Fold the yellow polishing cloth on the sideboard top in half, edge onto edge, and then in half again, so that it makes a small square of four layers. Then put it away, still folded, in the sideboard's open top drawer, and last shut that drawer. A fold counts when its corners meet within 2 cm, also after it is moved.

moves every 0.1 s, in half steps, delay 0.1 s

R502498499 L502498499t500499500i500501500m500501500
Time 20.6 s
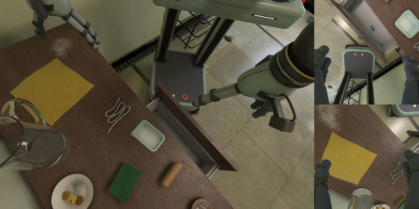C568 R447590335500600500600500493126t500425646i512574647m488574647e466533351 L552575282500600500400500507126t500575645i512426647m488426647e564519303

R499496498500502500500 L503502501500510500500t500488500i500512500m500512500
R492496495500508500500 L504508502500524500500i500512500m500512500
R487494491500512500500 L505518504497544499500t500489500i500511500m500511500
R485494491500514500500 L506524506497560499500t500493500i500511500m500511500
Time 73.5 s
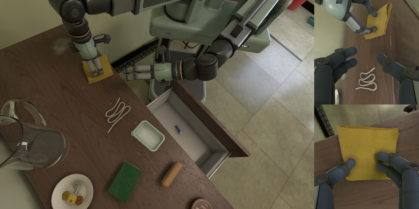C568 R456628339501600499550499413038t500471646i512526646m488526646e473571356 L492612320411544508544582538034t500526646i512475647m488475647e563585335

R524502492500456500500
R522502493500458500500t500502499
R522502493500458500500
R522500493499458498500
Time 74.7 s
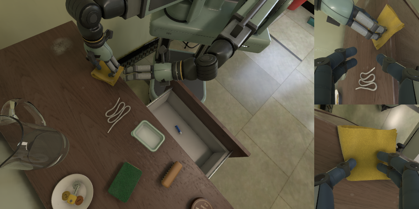C568 R465629336501600500593499464036t500473645i512526646m488526646e481571354 L492612320411544508544582538034t500526646i512475647m488475647e563585335

hold
hold
R502490499 L500510531494492502500t500502500i500498500m500498500
R500476500 L501522561485486502500t500505500i500495500m500495500
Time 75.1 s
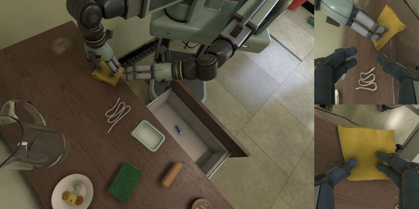C568 R466628336502600500594498467036t500473646i512526646m488526646e482571354 L492612320411544507544582538034t500526646i512475647m488475647e563585335

R500454500 L499538600479484501500m500495500
R494434506 L494550615478486502500
R472422520t500499499 L482564599479494511500
R445418537 L473572569477500524500
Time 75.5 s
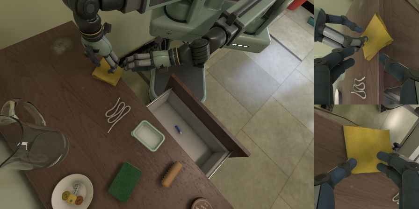C568 R465621336502600499594498467035t500474646i512526646m488526646e481567354 L491619336410543495539586532043t500531646i512471647m488470647e565590353

R424426548t500499500 L470572538476496529500
R417438552 L473568517476486529500
R427452549 L473556503479480520500
R444464538 L468542494484482512500
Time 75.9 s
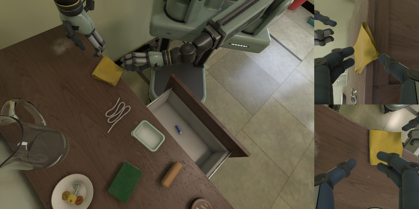C568 R453609344502600499594498467036t500473646i512526646m488526646e472556359 L486631343405526486524595520044t500531646i512470647m488470647e564606365

R467478523 L460524490
R485490510 L457510487
L468502490
R500498500
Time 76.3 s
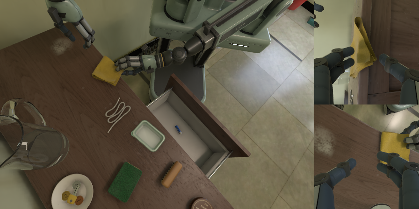C568 R447605348502600499594498467036t500473646i512526646m488526646e465552362 L479635341405522479519597516044t500531646i512470647m488470647e558613367

hold
hold
L502494499t500494500i500505500m500505500
L504492500
L506490501t500494500i500505500m500505500
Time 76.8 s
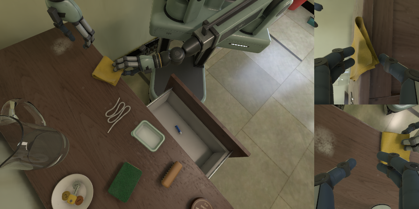C568 R447605348502600500594498467036t500473646i512526646m488526646e465552362 L478635341405522479519597516039t500528646i512472647m488472647e556613366

L507488503t500494500i500505500m500505500
L507488503t500494500i500505500m500505500
L507488503t500494500i500506500m500505500
L504488502t500494500i500506500m500505500
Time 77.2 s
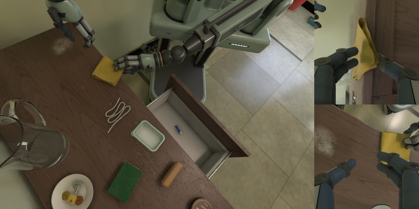C568 R447605348502600500594498467036t500473646i512526646m488526646e465552362 L478633341405522479519597516026t500521646i512478647m488478647e557612367

L503488501t500494500i500506500m500505500
L502488499t500494500i500506500m500505500
L502490499t500494500i500506500m500505500
L502492499t500494500i500506500m500505500
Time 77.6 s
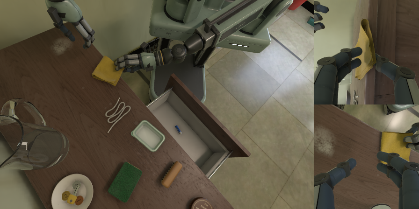C568 R447605348502600500594498467036t500473646i512526646m488526646e465552362 L479632342405522479519597516014t500515646i512484647m488483647e557611367

L502494499t500494500i500506500m500505500
Lt500494500i500506500m500505500
Lt500494500i500506500m500505500
L504500502t500494500i500506500m500505500
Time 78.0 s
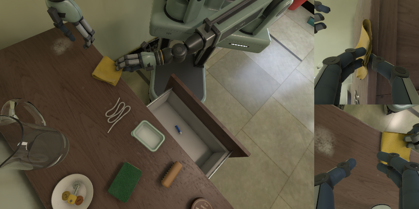C568 R447605348502600500594498467036t500473646i512526646m488526646e465552362 L479631341405522479519597516000t500507646i512491647m488489647e557610367

Li500507499m500506499
L504500502t500497499i500508499m500507500
Li500505498m500507499
Lm500508499
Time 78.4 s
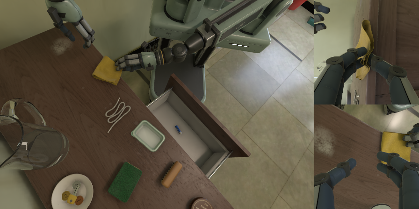C568 R447605348502600500594498467036t500473646i512526646m488526646e465552362 L479631342405522479519597516000t500507648i512493649m488492648e558610367

Lt500492497i500507497m500505498
Lt500489495i500510496m500507496
Lt500488495
hold
hold
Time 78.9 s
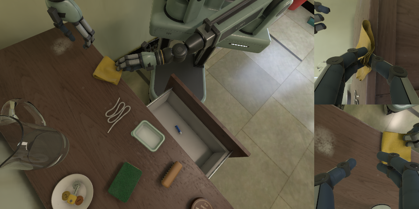C568 R447605348502600500594498467036t500473646i512526646m488526646e465552362 L479631342405522479519597516000t500507647i512494648m488493648e558610367

L501490502504500495500
L501478502508500490500
L500464500512500485500
L499454498514500482500
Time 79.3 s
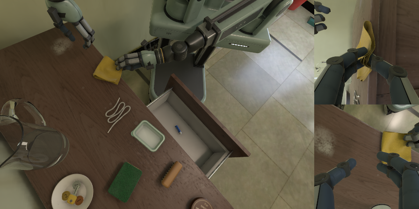C568 R447605348502600500594498467036t500473646i512526646m488526646e465552362 L479629342406526480522596519000t500507647i512493648m488493648e558608367

L499442498518500472500
L499432498520500464500
L500422496519500455500
L502416492516502447500
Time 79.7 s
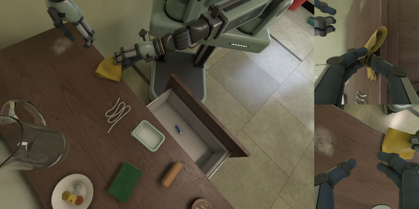C568 R447605348502600500594498467036t500473646i512526646m488526646e465552362 L479620343411543485538588528000t500507647i512493648m488493648e555594366

L507410489511506446500
L516410488507510444500
L521416489503512448500
L522426491500514455500
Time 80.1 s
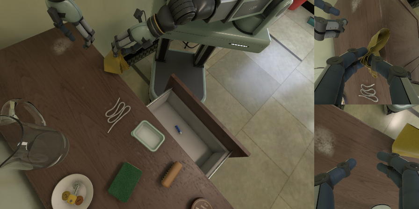C568 R447605348502600500594498467036t500473646i512526646m488526646e465552362 L480606341429570491564570531000t500507647i512494648m488493648e546571361

L517448494499512468500
L510472496
hold
hold
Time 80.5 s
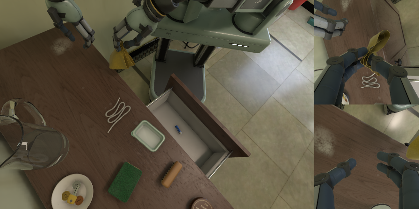C568 R447605348502600500594498467036t500473646i512526646m488526646e465552362 L483598340442581495577558526000t500507647i512494648m488493648e539556356

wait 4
L503498498500502500500
L520500487500510500500
L544504472500522500500
L571508455497536499500
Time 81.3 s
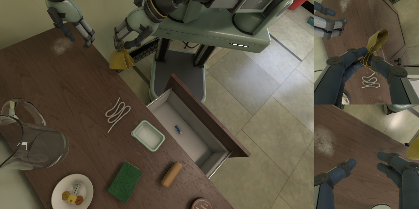C568 R447605348502600500594498467036t500473646i512526646m488526646e465552362 L484598340442581497579557524000t500507647i512494648m488493648e539555355

L590510444497548499500
L600512437496554498500
L603512435496556498500
L604516432496556498500
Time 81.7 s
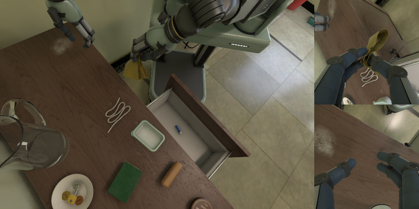C568 R447605348502600500594498467036t500473646i512526646m488526646e465552362 L499600331443582511582557501000t500507647i512494648m488493648e550557343

L599518428496556498500
L593524423497554499500
L587532417496552500500
L582536413497550502500
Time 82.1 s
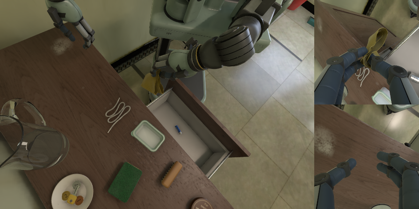C568 R447605348502600500594498467036t500473646i512526646m488526646e465552362 L516604319450582526578556473000t500507647i512494648m488493647e560559324

L578540413498548501500
L566554425498542501500
L554572440497534499500
L533590463
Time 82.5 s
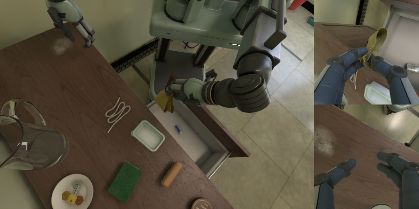C568 R447605348502600500594498467036t500473646i512526646m488526646e465552362 L528612305458582538567557452000t500507647i512494648m488493647e566564305

L517602482499510498500
L505604492
L500602496
L495600496
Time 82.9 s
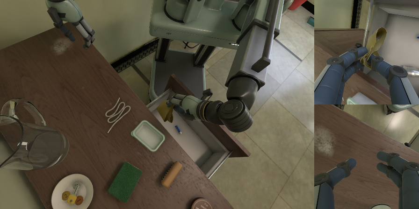C568 R447605348502600500594498467036t500473646i512526646m488526646e465552362 L531629301461583541564556448000t500507647i512494648m488493647e567578299

L494598494
L494596494
L496592493
L498584489
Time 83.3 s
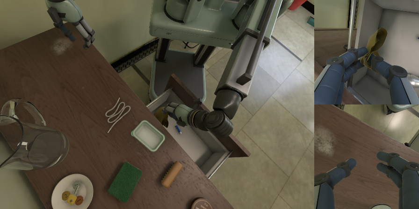C568 R447605348502600500594498467036t500473646i512526646m488526646e465552362 L530646301461583540564556448000t500507647i512494648m488493647e566592298

L503576486
L509566480
L515560474
L520554468
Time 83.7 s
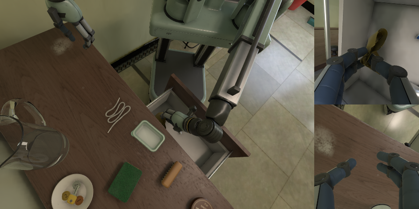C568 R447605348502600500594498467036t500473646i512526646m488526646e465552362 L531659298461583540564556448000t500507647i512494648m488493647e566604296

L524552466
L527548464
L529546463
L530546465
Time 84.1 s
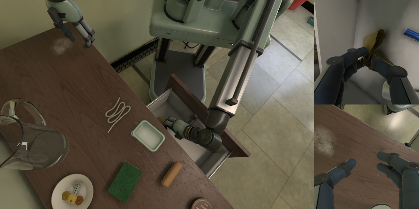C568 R447605348502600500594498467036t500473646i512526646m488526646e465552362 L535668292461583540564556448000t500507647i512494648m488493647e569612291

L528544466
L526542467
L526540470
L522536472
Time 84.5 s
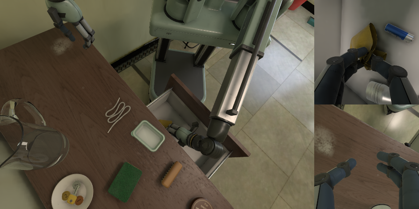C568 R447605348502600500594498467036t500473646i512526646m488526646e465552362 L539676286461583540564556448000t500507647i512494648m488493647e572619285

L522532474
L515522483
hold
hold
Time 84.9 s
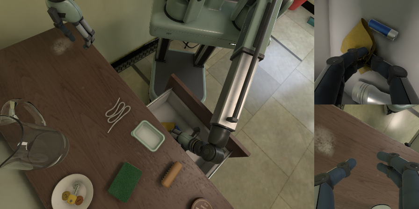C568 R447605348502600500594498467036t500473646i512526646m488526646e465552362 L542681283461583540564556448000t500507647i512494648m488493647e575624281

hold
L496484505496502505500
L492468510494504509500
L488452515490508511500
L484446520489510512500
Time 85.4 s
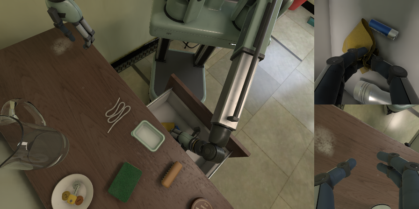C568 R447605348502600500594498467036t500473646i512526646m488526646e465552362 L542680283460583539563556446000t500507647i512494648m488493647e576623282

L481444522485512514500
L476442522485512517500
L473444517483514518500
L468448513481514519500
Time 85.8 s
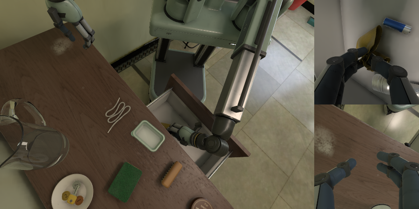C568 R447605348502600500594498467036t500473646i512526646m488526646e465552362 L539671286455582535555556438000t500507647i512494648m488493647e575615287

L467456504483514518500
L467466500485512514500
L477480498490508511500
hold
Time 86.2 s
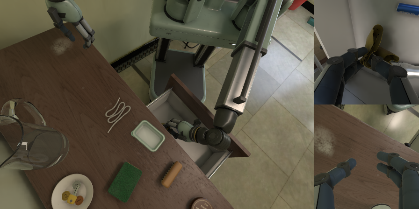C568 R447605348502600500594498467036t500473646i512526646m488526646e465552362 L533663288450581531544554428000t500507647i512494648m488493647e574609291

hold
hold
L502498499
hold
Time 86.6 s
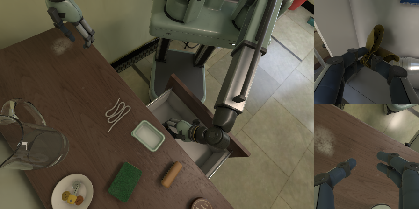C568 R447605348502600500594498467036t500473646i512526646m488526646e465552362 L531662287448580530541554426000t500507647i512494648m488493647e573609292

hold
hold
hold
hold
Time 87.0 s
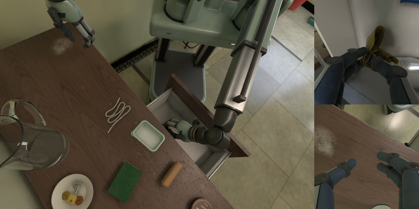C568 R447605348502600500594498467036t500473646i512526646m488526646e465552362 L531662287448580530541554426000t500507647i512494648m488493647e573609291

L501502494502496499500
L501506487505490497500
L503510479508484495500
L506512475513480494500
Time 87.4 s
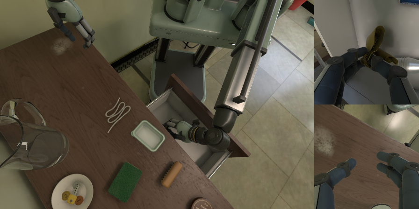C568 R447605348502600500594498467036t500473646i512526646m488526646e465552362 L531662286448580530543554428000t500507647i512494648m488493647e573609291

L508518471516474492500
L511526469520468490500
L516530473517472489500
L521530484514480491500
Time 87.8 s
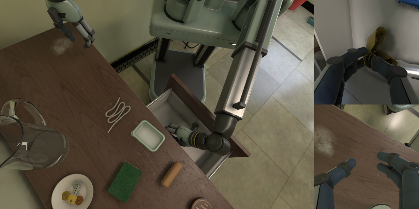C568 R447605348502600500594498467036t500473646i512526646m488526646e465552362 L532665282448580529555558440000t500507647i512494648m488493647e574612287

L527526502511488491500
L531522519511492491500
L533518529510492489500
L534516531511494488500
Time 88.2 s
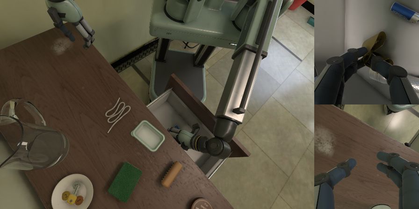C568 R447605348502600500594498467036t500473646i512526646m488526646e465552362 L537670281449581530564559450000t500507647i512494648m488493647e577616285

L532516532512494485500
L530516529511494488500
L520512521508496490500
hold
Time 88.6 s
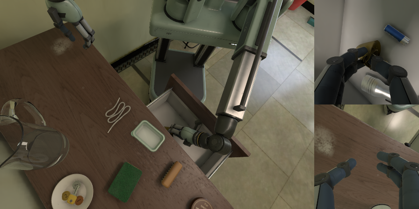C568 R447605348502600500594498467036t500473646i512526646m488526646e465552362 L542674286454582534570557457000t500507647i512494648m488493647e579618288

hold
L501498502
hold
hold
L490482499499506503500
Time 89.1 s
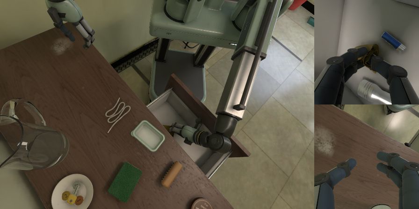C568 R447605348502600500594498467036t500473646i512526646m488526646e465552362 L543674288456583535572556458000t500507647i512494648m488493647e579618289

L479466497498510504500
L468450499496514505500
L464446503493516504500
L464448513493518504500
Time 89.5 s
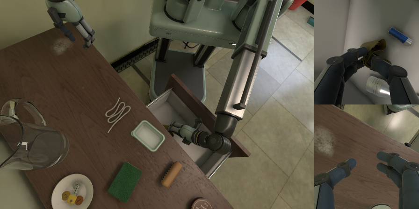C568 R447605348502600500594498467036t500473646i512526646m488526646e465552362 L540669288456582536568557454000t500507647i512494648m488493647e577615288

L464450522495518503500
L463460535498518504500
L463470542498516504500
L462484548498512501500
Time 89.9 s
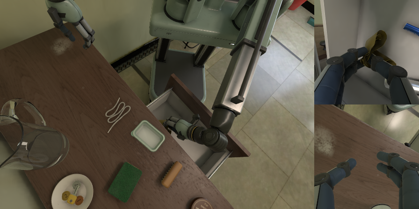C568 R447605348502600500594498467036t500473646i512526646m488526646e465552362 L534662291458583538562556446000t500507647i512494648m488493647e570607290

L462496548497508499500
L471514533490506492500
L481528514483506485500
L492532495476506477500
